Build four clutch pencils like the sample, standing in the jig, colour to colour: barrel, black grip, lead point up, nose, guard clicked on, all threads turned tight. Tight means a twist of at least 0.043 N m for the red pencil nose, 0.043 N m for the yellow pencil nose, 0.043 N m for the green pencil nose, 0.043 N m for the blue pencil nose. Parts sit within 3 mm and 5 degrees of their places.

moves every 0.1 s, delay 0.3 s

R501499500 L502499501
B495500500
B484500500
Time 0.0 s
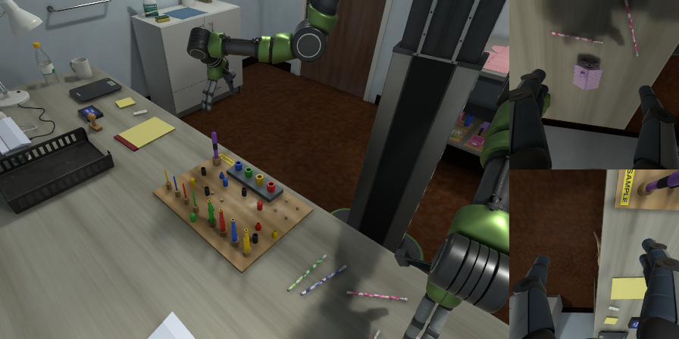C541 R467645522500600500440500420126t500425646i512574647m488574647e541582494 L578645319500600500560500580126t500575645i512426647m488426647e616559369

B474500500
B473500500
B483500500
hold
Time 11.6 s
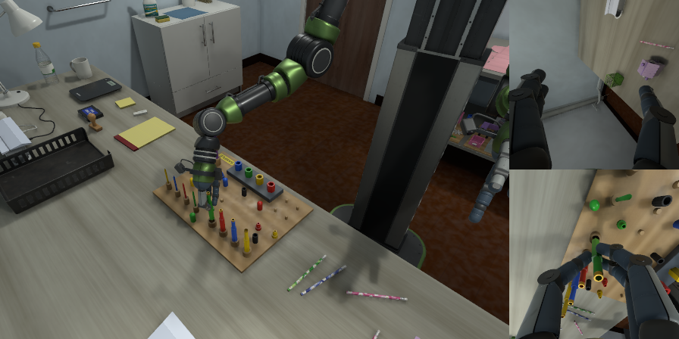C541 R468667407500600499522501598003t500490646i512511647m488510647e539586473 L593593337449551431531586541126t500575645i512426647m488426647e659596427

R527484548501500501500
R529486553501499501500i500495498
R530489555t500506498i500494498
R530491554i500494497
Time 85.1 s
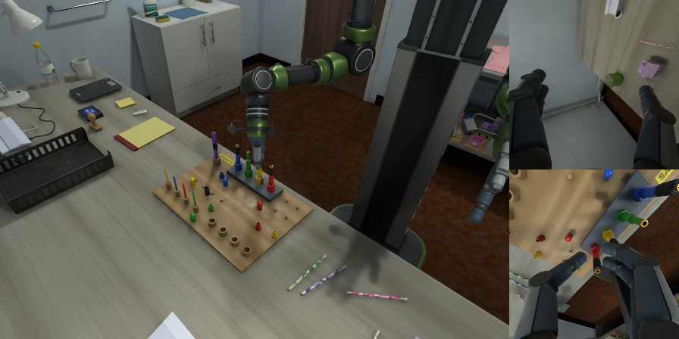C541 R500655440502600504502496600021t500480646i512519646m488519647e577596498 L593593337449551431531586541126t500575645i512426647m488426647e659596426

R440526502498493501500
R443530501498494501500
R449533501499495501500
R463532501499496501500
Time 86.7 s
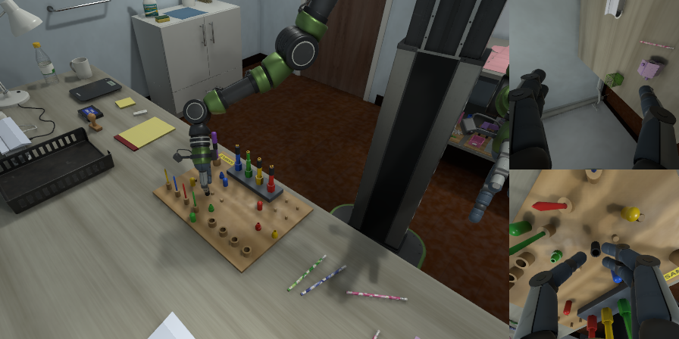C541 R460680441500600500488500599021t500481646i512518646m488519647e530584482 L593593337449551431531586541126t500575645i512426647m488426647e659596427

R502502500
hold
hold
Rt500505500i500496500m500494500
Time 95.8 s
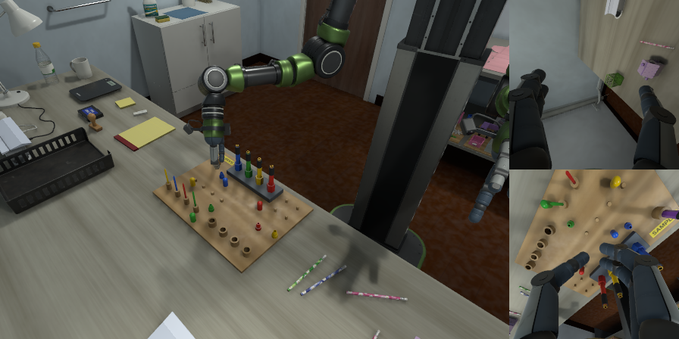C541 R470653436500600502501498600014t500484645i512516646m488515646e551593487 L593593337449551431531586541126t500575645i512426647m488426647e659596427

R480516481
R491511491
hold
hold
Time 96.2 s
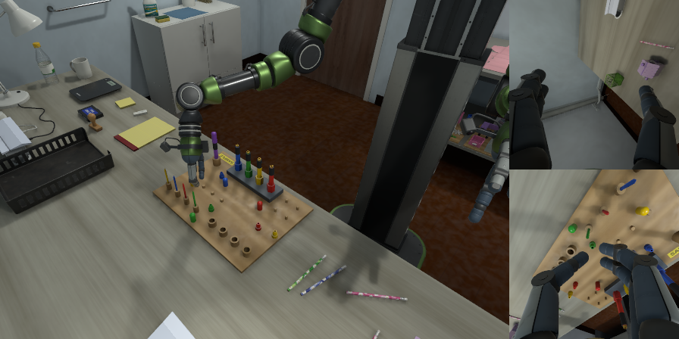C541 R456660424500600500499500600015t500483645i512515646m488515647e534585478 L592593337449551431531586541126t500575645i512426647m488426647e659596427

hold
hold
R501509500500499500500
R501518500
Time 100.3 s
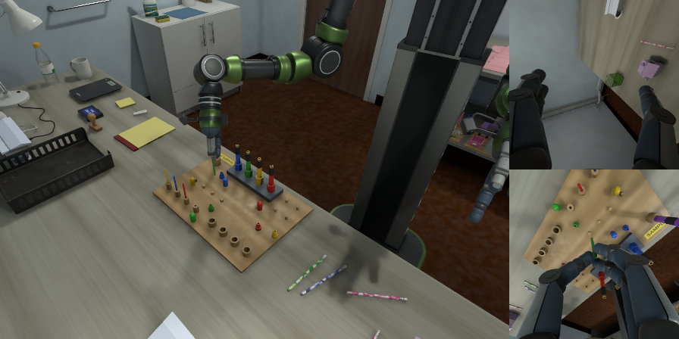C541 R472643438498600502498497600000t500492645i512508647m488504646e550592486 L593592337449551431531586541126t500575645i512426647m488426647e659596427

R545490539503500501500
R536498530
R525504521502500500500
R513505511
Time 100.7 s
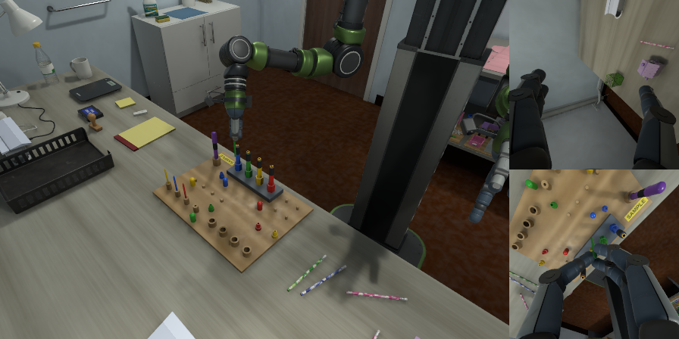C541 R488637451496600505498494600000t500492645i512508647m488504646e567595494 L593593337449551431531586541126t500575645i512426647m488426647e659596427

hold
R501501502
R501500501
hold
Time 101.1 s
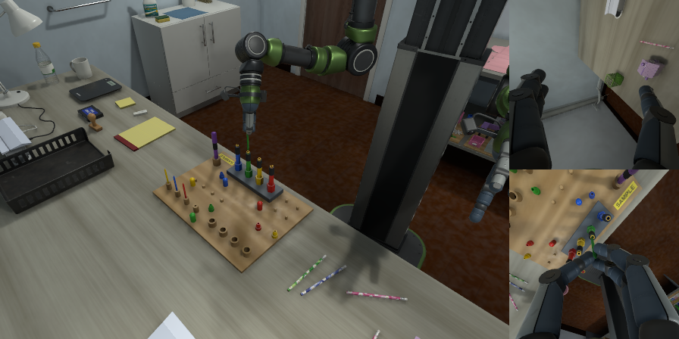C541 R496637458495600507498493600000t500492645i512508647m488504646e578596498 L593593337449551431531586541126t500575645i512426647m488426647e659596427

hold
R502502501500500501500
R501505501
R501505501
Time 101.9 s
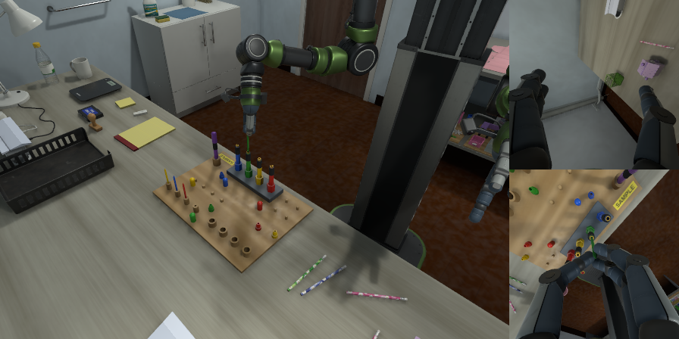C541 R496639459495600508498492600000t500492645i512508647m488504646e579596499 L593593337449551431531586541126t500575645i512426647m488426647e659596427

R501501500
R501502500
R501503500
hold
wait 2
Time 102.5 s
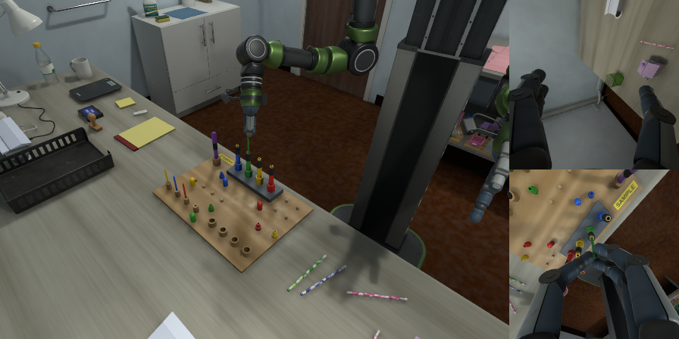C541 R496640459495600508498492600000t500492645i512508647m488504646e579596499 L593593337449551431531586541126t500575645i512426647m488426647e659596427

R500502501
R500505501
R500511501
R501516501
R501521501501500500500
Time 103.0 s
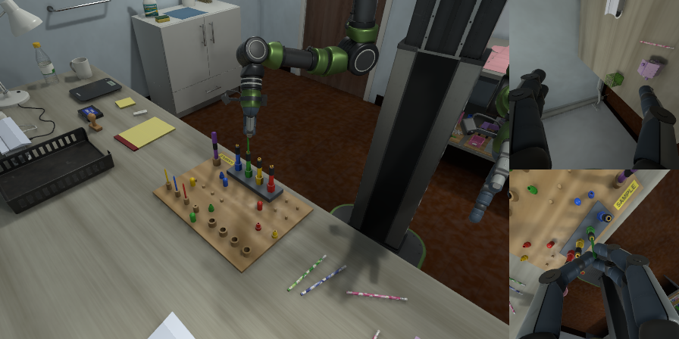C541 R496641459495600508498492600000t500492645i512508647m488504646e579596499 L593593337449551431531586541126t500575645i512426647m488426647e659596427

R501523501
R500523501
R500521500t500501500i500496498
R501517500
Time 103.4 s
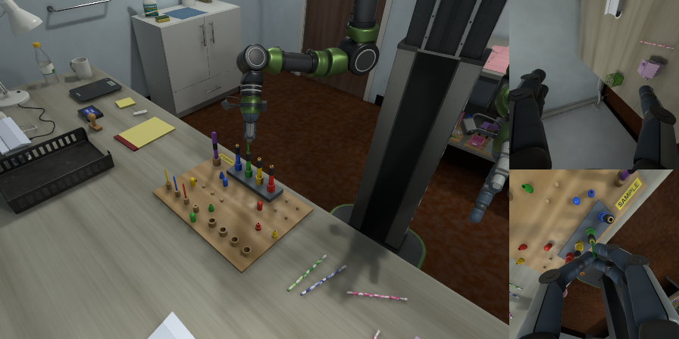C541 R496646459495600508498492600000t500492645i512508647m488504646e580596499 L593593337449551431531586541126t500575645i512426647m488426647e659596427

R501512500
hold
R501502501
hold
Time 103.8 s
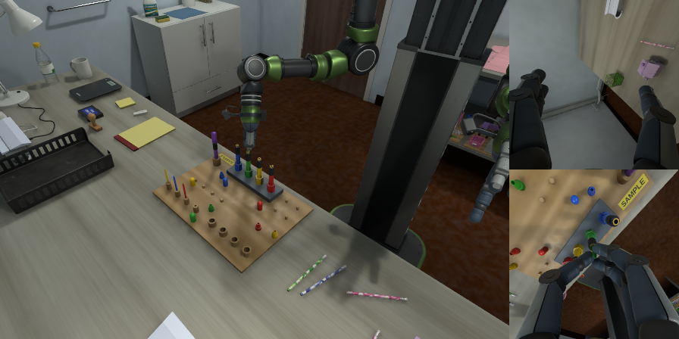C541 R496653459495599509498491600000t500492645i512507646m488503646e580596499 L593593337449551431531586541126t500575645i512426647m488426647e659596427

hold
Ri500498500
R501499500500499500500t500501500i500499500
Rt500498500i500501500m500502500
Rt500497500i500503499m500503500
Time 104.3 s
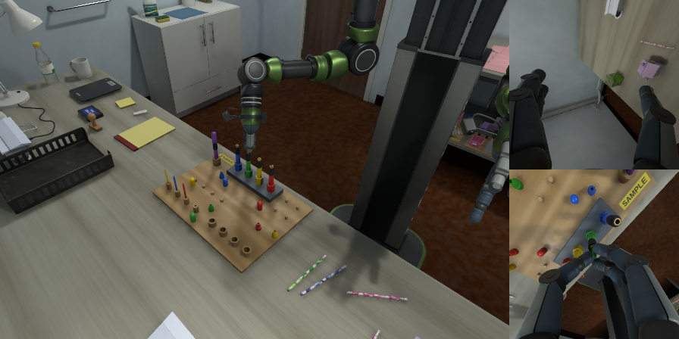C541 R496655459495599509498491600000t500492645i512507646m488503646e580596499 L593593337449551431531586541126t500575645i512426647m488426647e659596427

R500500501t500495500i500504499m500505500
Rt500492500i500508500m500510501
Ri500506500m500510501
hold
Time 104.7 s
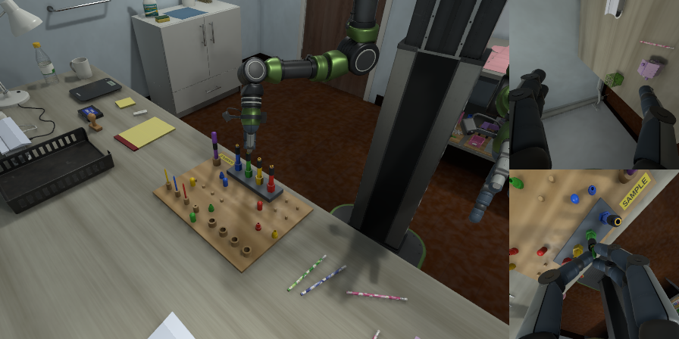C541 R496655459495599509498491600000t500490645i512509647m488505646e580596499 L593593337449551431531586541126t500575645i512426647m488426647e659596427

Ri500502500
Rm500502500
R501497500t500497500i500503500m500504500
R501488501
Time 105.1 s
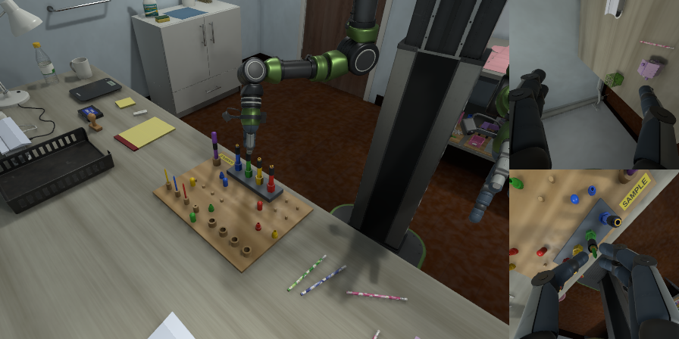C541 R496655459495599509498491600015t500483646i512516646m488514647e580596499 L593593337449551431531586541126t500575645i512426647m488426647e659596427

R501477500t500498500
R499473498
R495476494499501500500
R485486483498503499500
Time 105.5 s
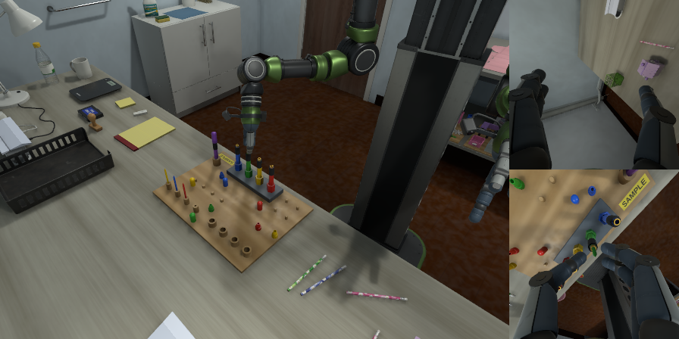C541 R496653459495599509497491600021t500480646i512518646m488518647e580596499 L593593337449551431531586541126t500575645i512426647m488426647e659596427

R474496470497506499500
R464506459497507498500
R459513453497508498500
R458520452496508498500
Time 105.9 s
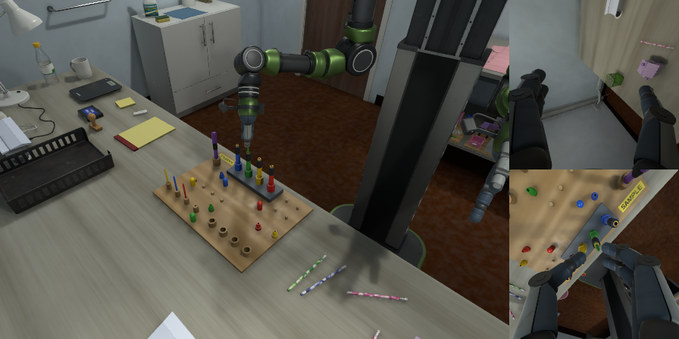C541 R493646455495600507499493600022t500480646i512519646m488519647e578596498 L593592337449551431531586541126t500575645i512426647m488426647e659596427

R460526453496509499500
R463534456496508499500
R467541460496507500500
R473549467497506500500
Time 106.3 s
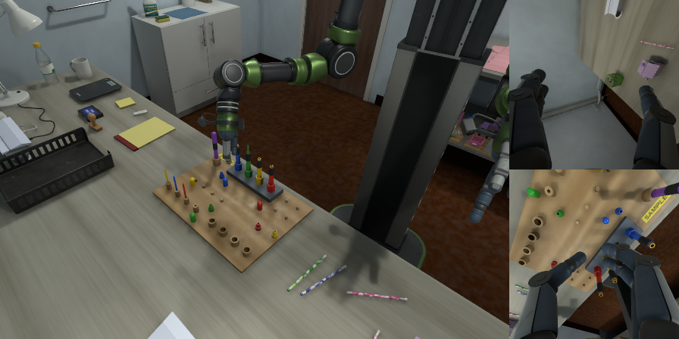C541 R479651439499600504509496600022t500480646i512519646m488519647e562595491 L592593337449551431531586541126t500575645i512426647m488426647e659596426

R479553475497505500500
R487548485
R494538493
R499523498
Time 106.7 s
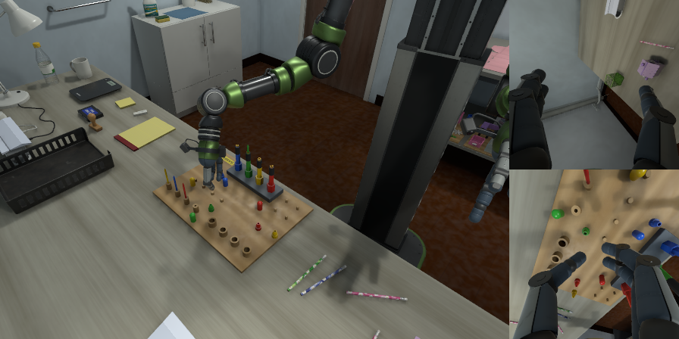C541 R468665426501600501517499599022t500480646i512519646m488519647e547591483 L593592337449551431531586541126t500575645i512426647m488426647e659596427

hold
R501502501
hold
hold
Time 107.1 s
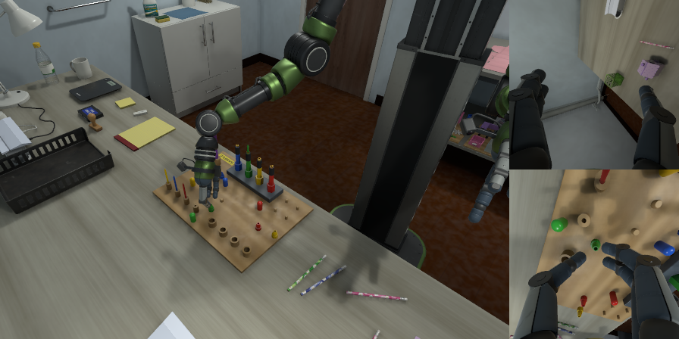C541 R465678422501600500519500598022t500480646i512519646m488519647e538586477 L592593337449551431531586541126t500575645i512426647m488426647e659596427

R500509501500500501500
R500518501
R500523501
R501520501
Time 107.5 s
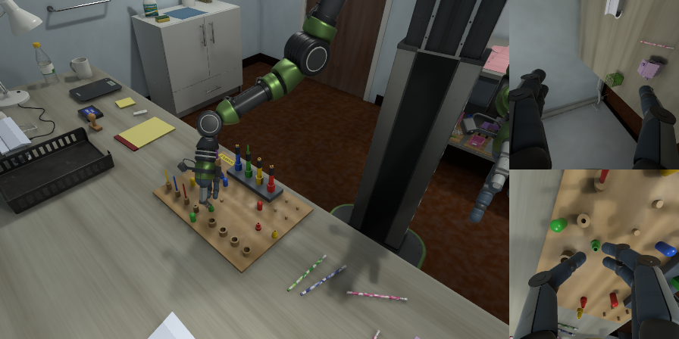C541 R465678423500600499519501598022t500480646i512519646m488519647e537586477 L593593337449551431531586541126t500575645i512426647m488426647e659596427

R501514501
R501509501
hold
hold
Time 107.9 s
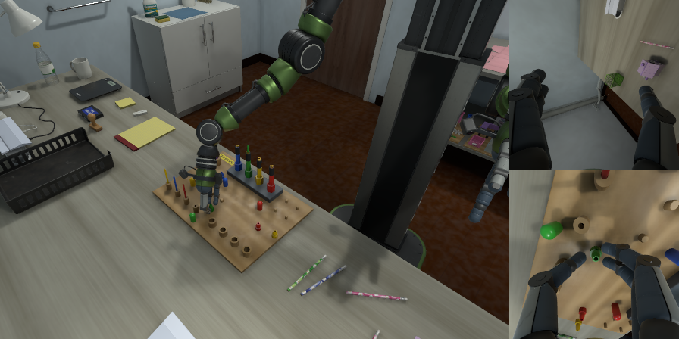C541 R465686423500600499519501598022t500480646i512519646m488519647e533584475 L593593337449551431531586541126t500575645i512426647m488426647e659596427

hold
Rt500504500i500496500m500496500
Rt500505500m500495500
Rt500505500i500496500m500495500
Rt500505500i500495500m500495500
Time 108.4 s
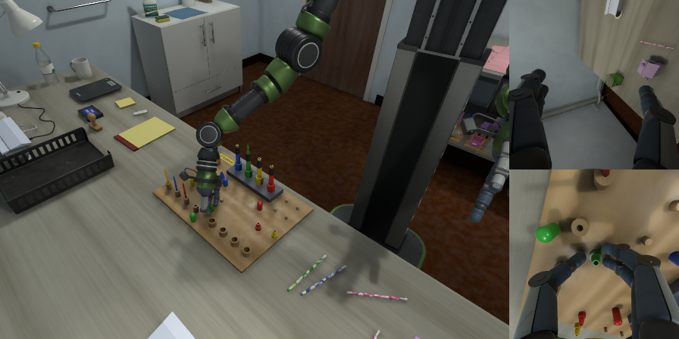C541 R465687423499600499519501598022t500480645i512519646m488519647e531582474 L593592337449551431531586541126t500575645i512426647m488426647e659596427

Rt500505500m500495500
R502500501t500505500i500495500m500495500
Rt500500499i500495500m500499500
Rt500499499i500495500m500500499
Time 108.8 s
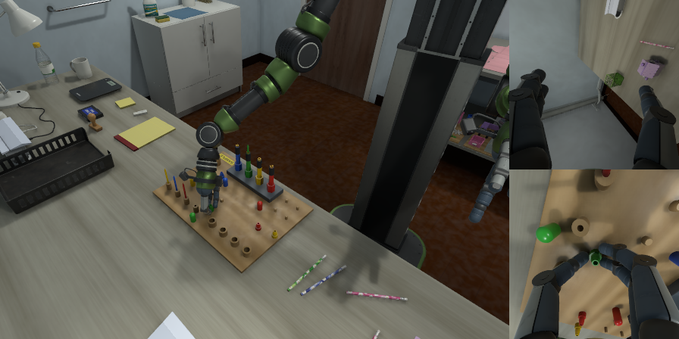C541 R465687423499600499519501598012t500485646i512514646m488514647e531582474 L593593337449551431531586541126t500575645i512426647m488426647e659596427

Rt500505498i500499499m500496498
Rt500509497i500498498m500495498
Rt500510497m500494498
R502498500i500496498
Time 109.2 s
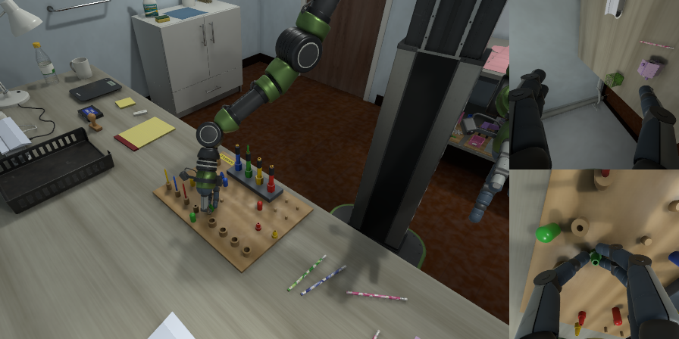C541 R465687423499600499519501598009t500485646i512510647m488513647e531582474 L593592337449551431531586541126t500575645i512426647m488426647e659596427

R502496500t500506498
R501492500m500493498
R501488501
R501485501
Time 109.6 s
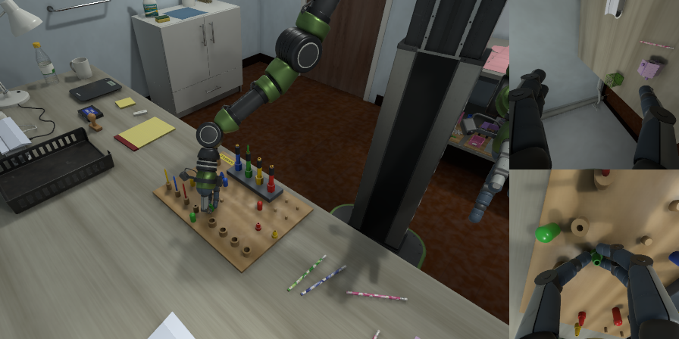C541 R465687423500600499519501598007t500488645i512511646m488513647e531582474 L593593337449551431531586541126t500575645i512426647m488426647e659596427

R501485501
R501490501
hold
hold
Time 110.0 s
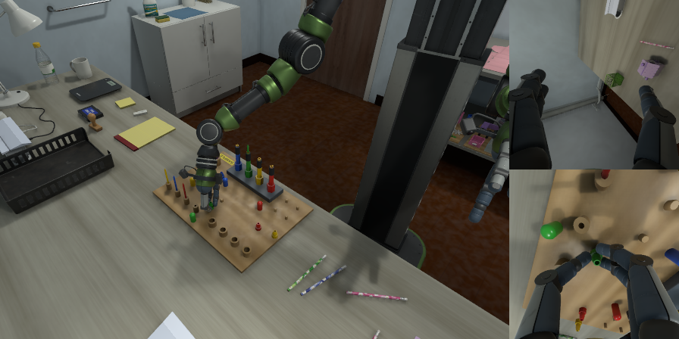C541 R465684423500600499519501598007t500488645i512511646m488513647e534584476 L593592337449551431531586541126t500575645i512426647m488426647e659596427

hold
R501488501
R503476502
R507460508501498500500
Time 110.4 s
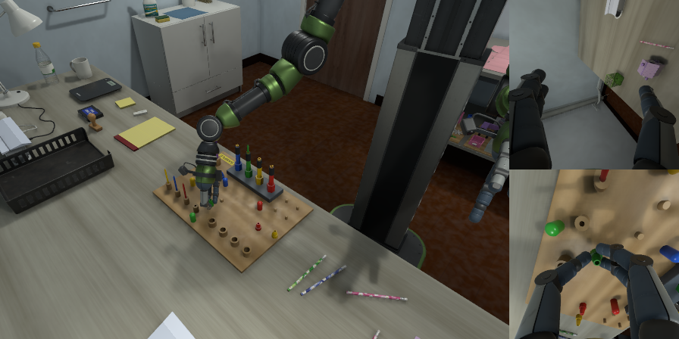C541 R465682423500600499519501598007t500488645i512511646m488513647e536585476 L593593337449551431531586541126t500575645i512426647m488426647e659596427

R513449514501496500500
R520445523501493499500
R526447530501491499500
R531453536502489498500
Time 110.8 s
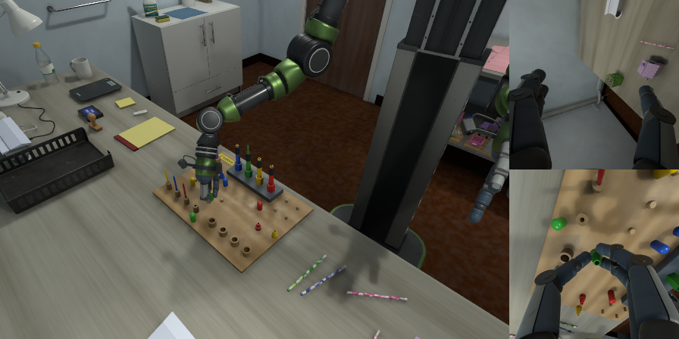C541 R466673424499600500518500598007t500488645i512511646m488513647e540588479 L593593337449551431531586541126t500575645i512426647m488426647e659596427

R534458540502488498500
R537465544502486498500
R539471546502486499500
R540479547503485499500
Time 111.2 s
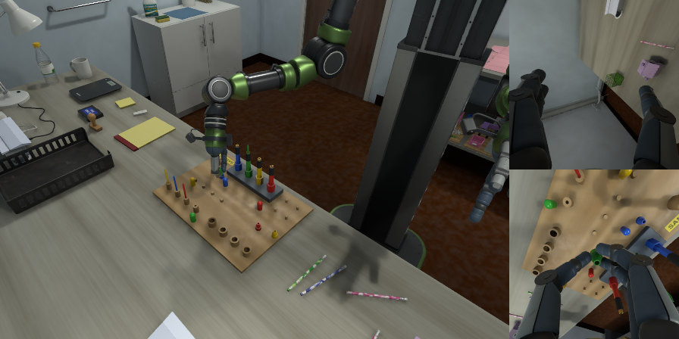C541 R474656434500600501507499600007t500488645i512511646m488513647e552593486 L593592337449551431531586541126t500575645i512426647m488426647e659596427

R539486545503486498500
R532496536502488498500
R522504525501492499500
R512506513
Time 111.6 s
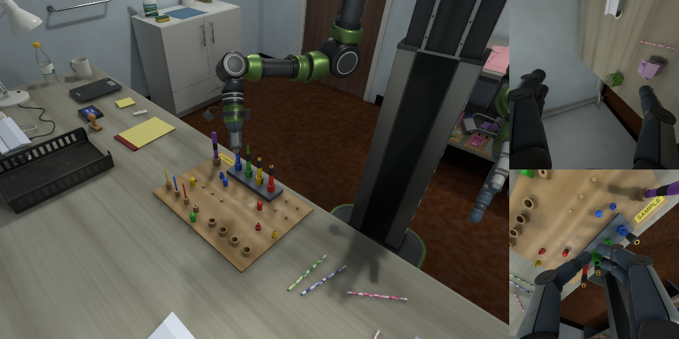C541 R487646450500600503491497599007t500488645i512511646m488513647e565595493 L593592337449551431531586541126t500575645i512426647m488426647e659596427

R505504506501498500500
hold
hold
hold
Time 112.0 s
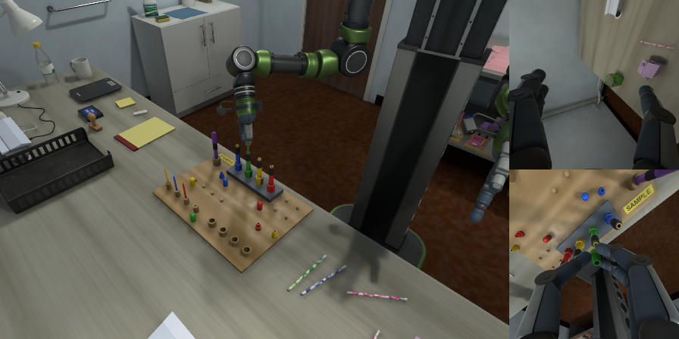C541 R494647458501600505482496598007t500488645i512511646m488513647e573596496 L593593337449551431531586541126t500575645i512426647m488426647e659596427

hold
R501501501
R500502501499500500500
R500504501
R500505501
R501506501
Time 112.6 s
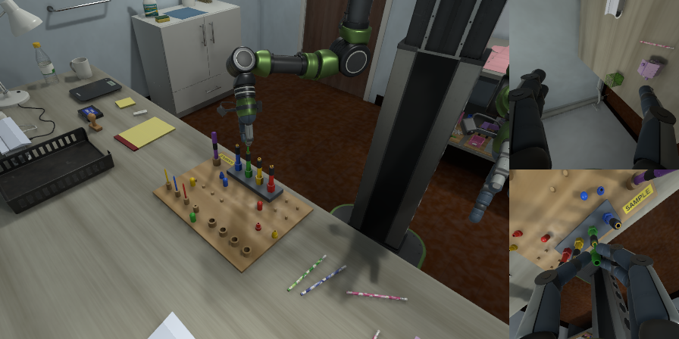C541 R494647458501600505481495598007t500488645i512511646m488513647e573596497 L593592337449551431531586541126t500575645i512426647m488426647e659596427

R501506501
R502507501
R501507500
R501507500
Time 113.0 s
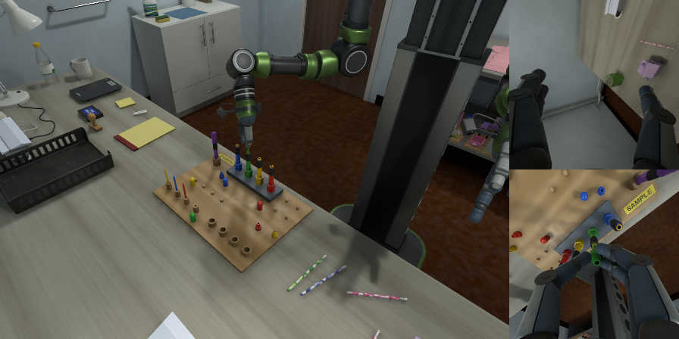C541 R494649458501600505481496598007t500488645i512511646m488513647e573596497 L593593337449551431531586541126t500575645i512426647m488426647e659596427

R501506500
R501506501
R501507501
R501507501
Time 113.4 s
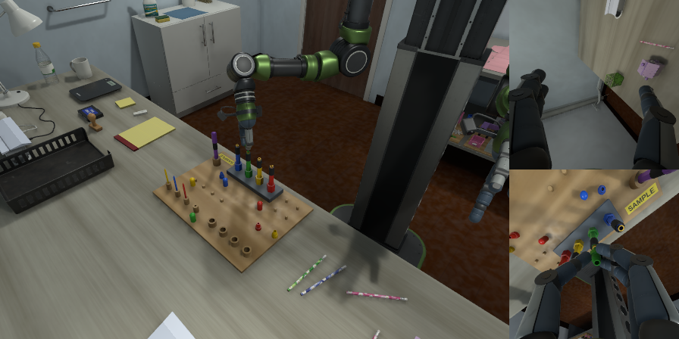C541 R494652458501600505481496598007t500488645i512511646m488513647e573596497 L593593337449551431531586541126t500575645i512426647m488426647e659596427

R501507501
R501506500
R501506500
R501504500
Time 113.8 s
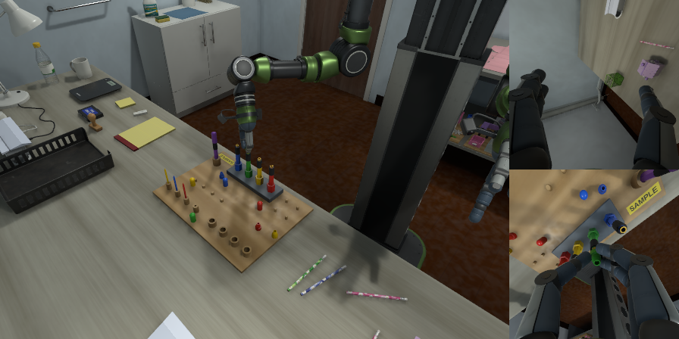C541 R494654458501600505481496598007t500488645i512511646m488513647e573596497 L593593337449551431531586541126t500575645i512426647m488426647e659596427

hold
hold
R500501501500521500500
R499501501500542500500
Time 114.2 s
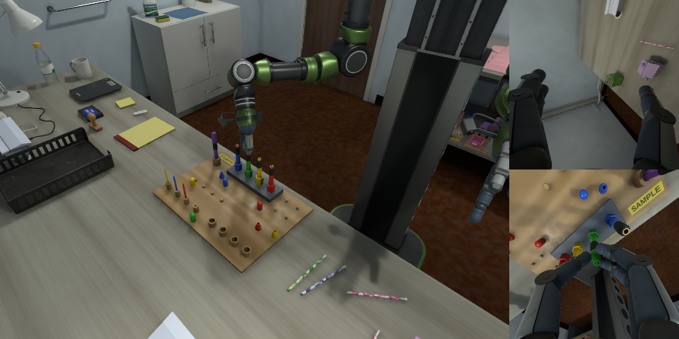C541 R494656458501600505481496598007t500488645i512511646m488513647e573596497 L593593337449551431531586541126t500575645i512426647m488426647e659596427

R499501502500559500500
R499500502500565501500
R500501502500566501500
R500501501500562502500
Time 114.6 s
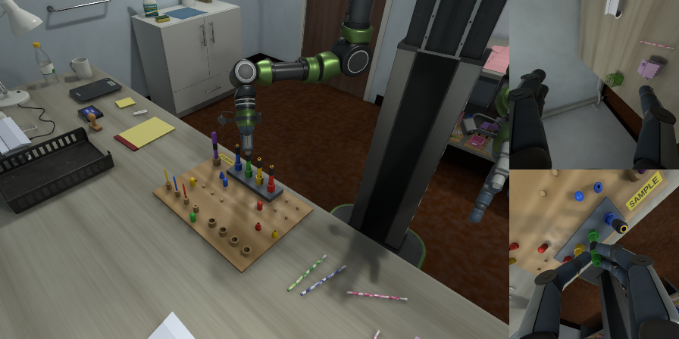C541 R494656458502600505500495600007t500488645i512511646m488513647e575596497 L593593337449551431531586541126t500575645i512426647m488426647e659596427

R499500500499544502500
R499500499499524502500
hold
hold
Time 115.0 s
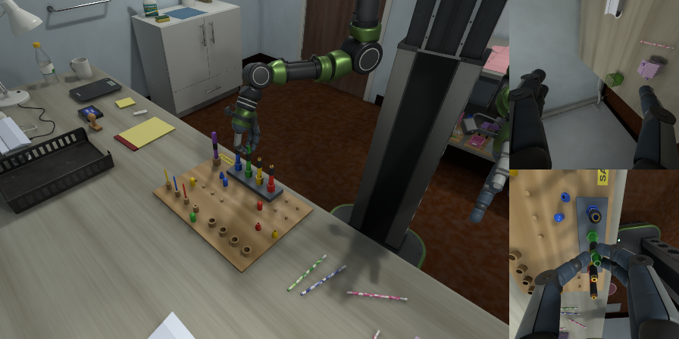C541 R494657459505600503568494573007t500488645i512511646m488513647e583595500 L593593337449551431531586541126t500575645i512426647m488426647e659596427

hold
R503501502500499502500t500504499m500494498
R504501502499495504500t500501500i500499500m500498500
R504502502499480504500t500499500i500501500m500501500
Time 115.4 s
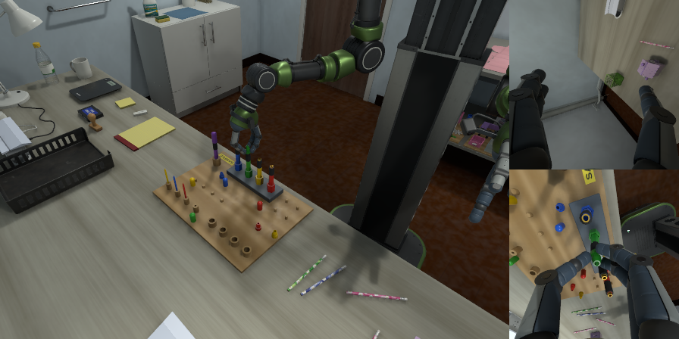C541 R493656458504600501582496557007t500488645i512511646m488513647e585595501 L593593337449551431531586541126t500575645i512426647m488426647e659596426

R502502501499462502500t500498500i500502500m500502500
R501502501499446500500t500497500i500504500m500504500
R500500500499436500500t500496500i500505500m500505500
R500499500499430500500
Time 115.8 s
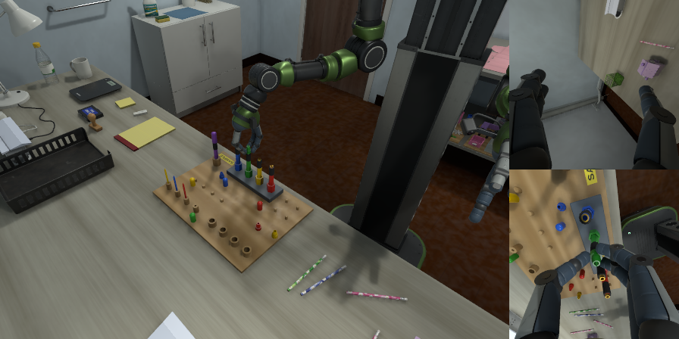C541 R494656459501600500578499563008t500487646i512511646m488513647e587595502 L593593337449551431531586541126t500575645i512426647m488426647e659596427

R500498500498426500500i500502500
R500499501499425499500t500499500i500501500
R500499501499425499500t500499500
R501499500499436499500t500505500i500496501m500494500
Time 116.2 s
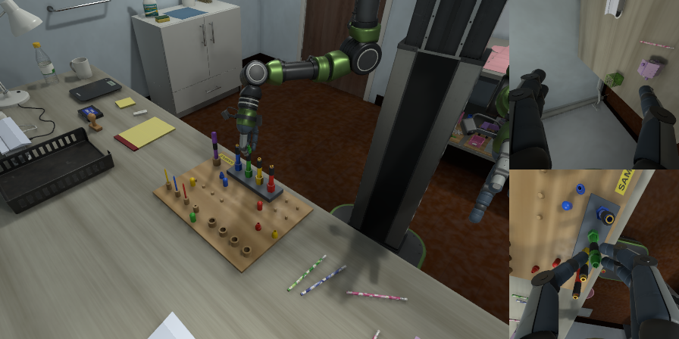C541 R494657459500600501521499598017t500483646i512516646m488517647e581596499 L593593337449551431531586541126t500575645i512426647m488426647e659596426

R501499500499458498500
R501499500500491499500t500505500i500496500m500494500
R500500501501528500500t500505500i500494500m500494500
R501500501501556500500t500501500i500494500m500499500
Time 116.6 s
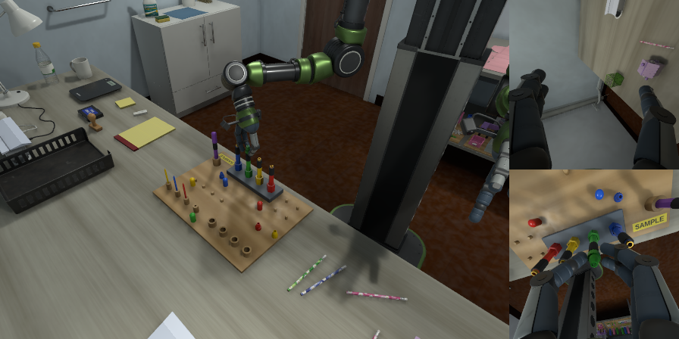C541 R494657459499600500440500580017t500482646i512516646m488518647e567595495 L593592337449551431531586541126t500575645i512426647m488426647e659596427

R501500501500571500500t500501500i500499500m500498499
R501500501500575501500t500505498i500498499m500495498
R501500500500576501500t500509496i500497497m500493497
R501500500500574501500i500496497
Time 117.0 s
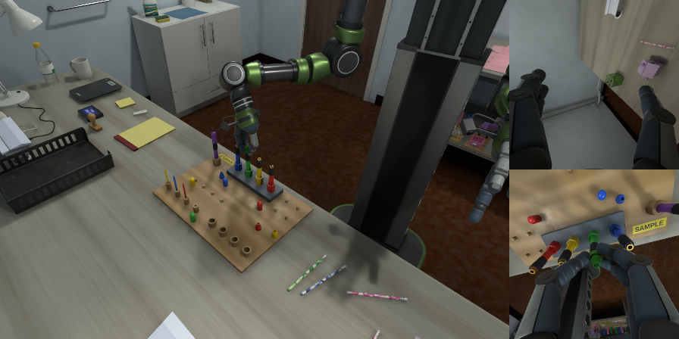C541 R494657459500600501451500587008t500486646i512511647m488513648e568596495 L593593337449551431531586541126t500575645i512426647m488426647e659596427

R500500500500569502500t500508497i500495498m500493498
R500499500500562503500t500506498m500494498
R499499500500544503500t500502499i500498499m500498499
R500498500500522502500t500499500i500501500m500501500
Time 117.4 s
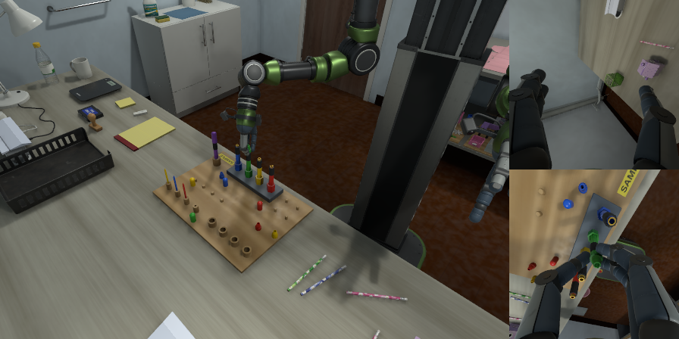C541 R494658459502600501536498593007t500488645i512511646m488512647e582595499 L593593337449551431531586541126t500575645i512426647m488426647e659596427

R500499500500492501500t500498500i500502500m500502500
R501499500500466500500t500497500i500503500m500503500
R501499500500447499500t500496500i500504500m500504500
R501499500499435499500t500496500i500505500m500505500
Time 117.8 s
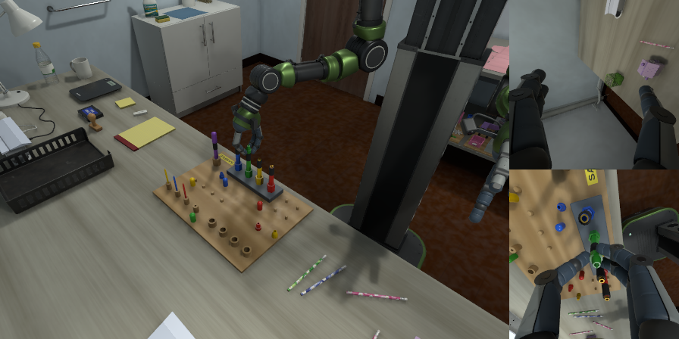C541 R494657459500600500581500559008t500487645i512512646m488513647e587595502 L593593337449551431531586541126t500575645i512426647m488426647e659596427

R500499500498429499500t500497500m500503500
R500499500498426500500
R500498501498425499500
R500498501499425499500
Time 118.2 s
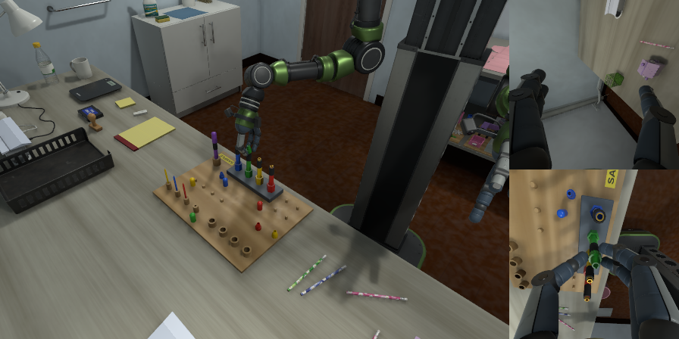C541 R495657459501600501543498590016t500483646i512516646m488517647e583595500 L593593337449551431531586541126t500575645i512426647m488426647e659596427

R500498501499434499500t500505500i500495500m500494499
R501499500500455499500
R501499500500487499500t500505500i500495500m500494500
R501500501501525499500t500505500i500495500m500495500
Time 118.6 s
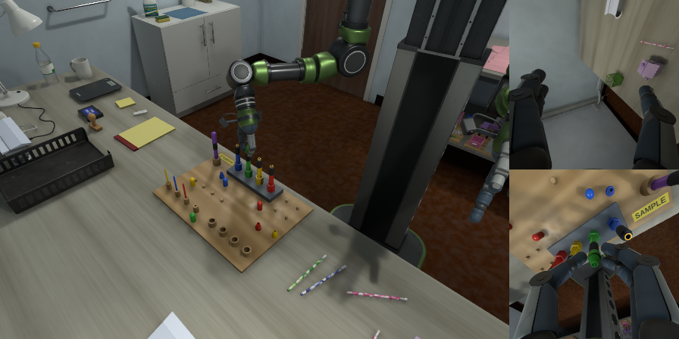C541 R494657459500600500458500591020t500481646i512518647m488518647e570596496 L593593337449551431531586541126t500575645i512426647m488426647e659596427

R501500501501554500500t500501500i500495500m500500499
R501500501501570500500i500495500m500500499
R501500500500575501500t500504498i500499499m500496498
R501500500500577501500t500508497i500498498m500493498
